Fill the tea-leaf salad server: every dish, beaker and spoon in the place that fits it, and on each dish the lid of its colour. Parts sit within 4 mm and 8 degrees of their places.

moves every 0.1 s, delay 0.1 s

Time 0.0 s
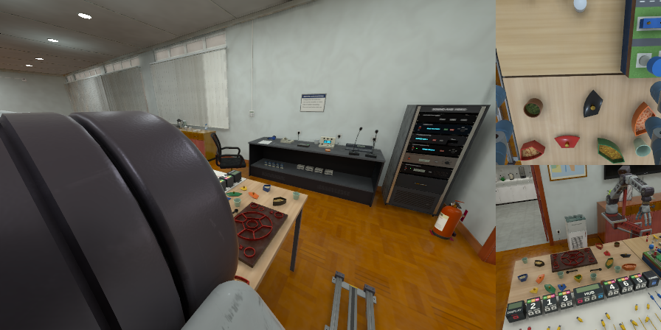C520 R402585313499600500416499554126t518426647i518574647m482574647r482426647e480512261 E533520

hold
B501500501
B503500504
B507500509
B511500514
B515500518
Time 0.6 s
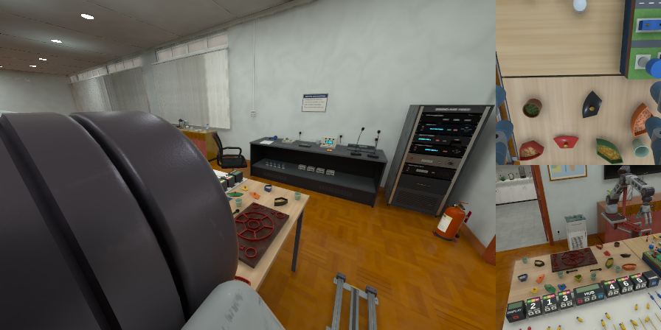C520 R402585313499600500416499554126t518426647i518574647m482574647r482426647e480512261 E533520

B518500522
B522499526
B526498531
B529498535
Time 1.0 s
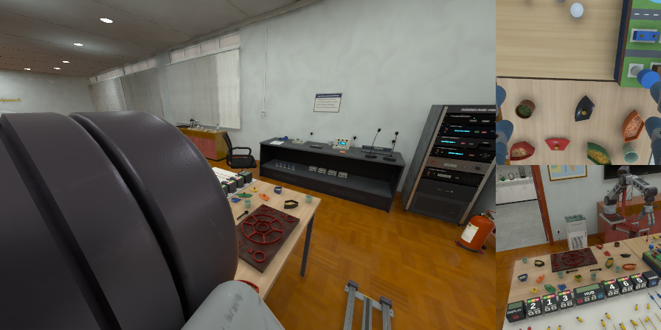C520 R402585313500600500416500554126t518426647i518574647m482574647r482426647e480512261 E533520

B533497538
B537495541
B542494545
B545492549
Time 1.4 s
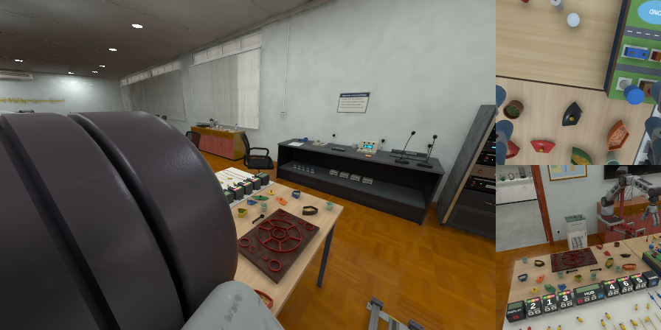C520 R402585313500600500416500554126t518426647i518574647m482574647r482426647e480512261 E533520

B548489552
B552486555
B555483557
B557479560
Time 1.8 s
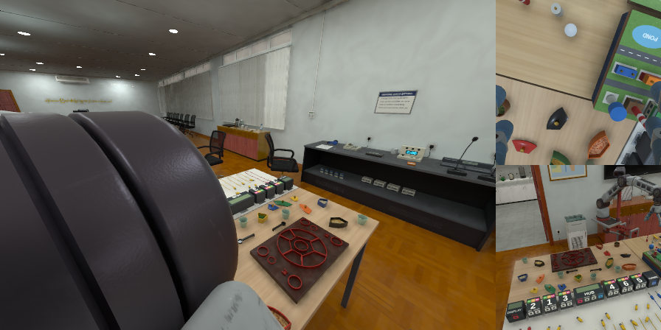C520 R402585313500600500416500554126t518426647i518574647m482574647r482426647e480512262 E533520

B559476562
B561472564
B562468565
B562464566
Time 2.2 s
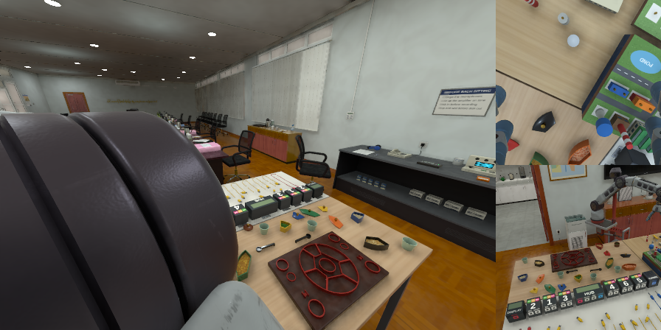C520 R402585313500600500416500554126t518426647i518574647m482574647r482426647e480512261 E533520

B561460567
B560456568
B559453568
B556450568
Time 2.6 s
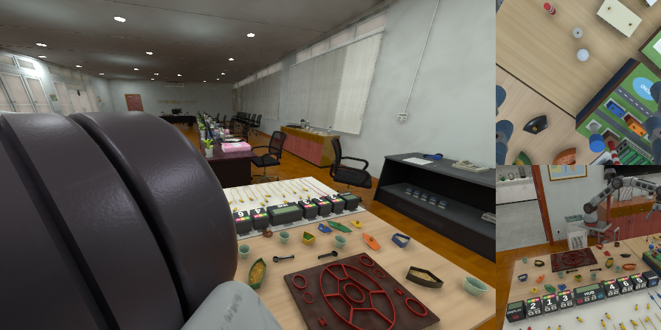C520 R402585313500600500416500554126t518426647i518574647m482574647r482426647e480512261 E533520

B553447569
B550445568
B546443567
B542443566
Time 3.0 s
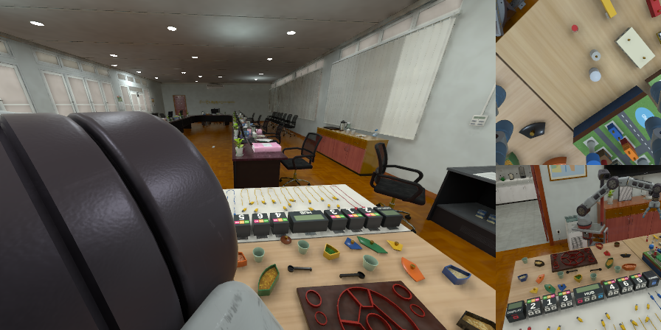C520 R402585313500600500416500554126t518426647i518574647m482574647r482426647e481512260 E533520

B538443565
B533443563
B529444561
B525446559
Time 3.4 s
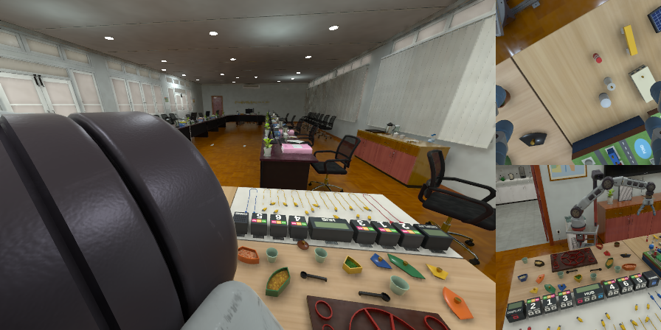C520 R402585313500600500416500554126t518426647i518574647m482574647r482426647e481512260 E533520

B521449556
B518451554
B515454551
B511457548
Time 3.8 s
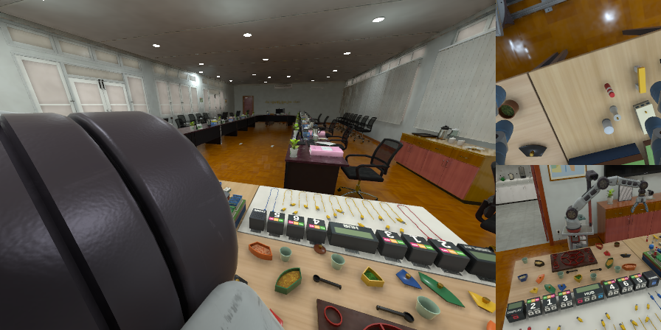C520 R402585313500600500416500554126t518426647i518574647m482574647r482426647e480512261 E533520

B508461544
B507465541
B506468537
B504472533
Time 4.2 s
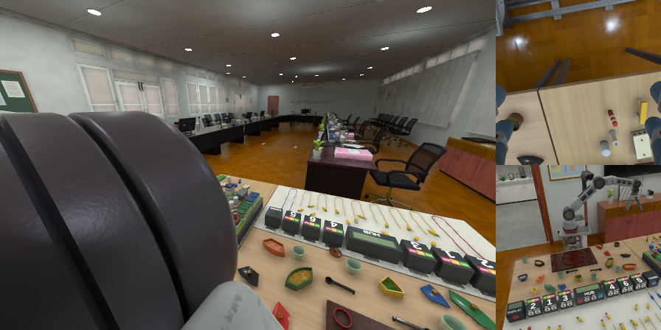C520 R402585313500600500416500554126t518426647i518574647m482574647r482426647e480512260 E533520

B502476529
B501480525
B501483521
B501487517
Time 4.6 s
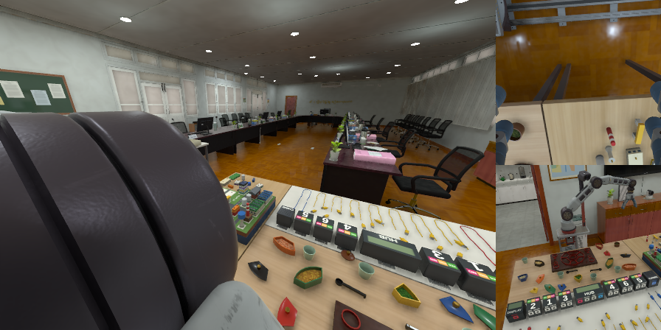C520 R402585313500600500416500554126t518426647i518574647m482574647r482426647e480512260 E533520

B500490512
B500494508
hold
hold
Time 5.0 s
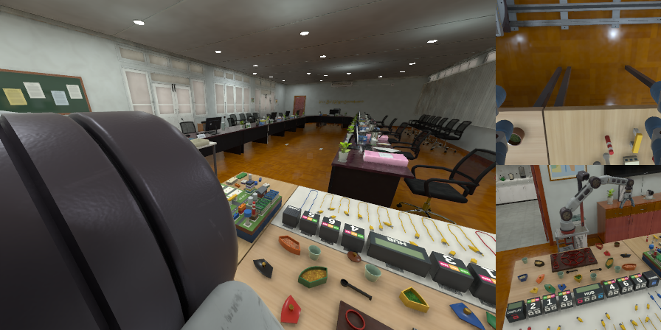C520 R402585313499600500416499554126t518426647i518574647m482574647r482426647e480512261 E533520

hold
hold
E495507
E477529
E455557
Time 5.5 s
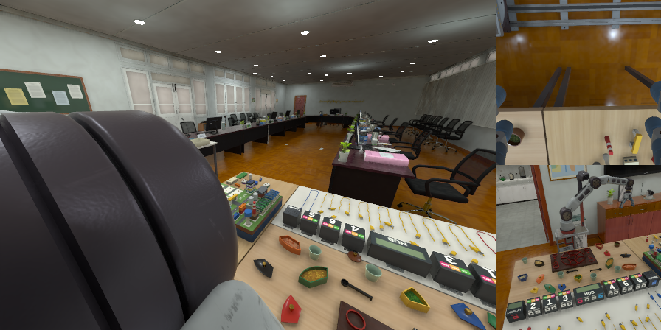C520 R402585313499600500416500554126t518426647i518574647m482574647r482426647e480512261 E532520

E438578
E438579
E455558
hold
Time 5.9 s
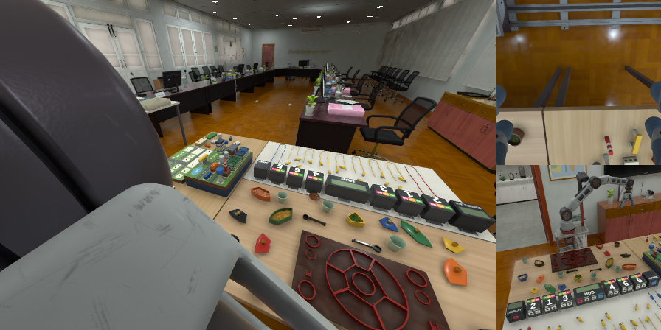C538 R384578289499600500405500532126t518426647i518574647m482574647r482426647e472505258 E518538

hold
hold
hold
hold
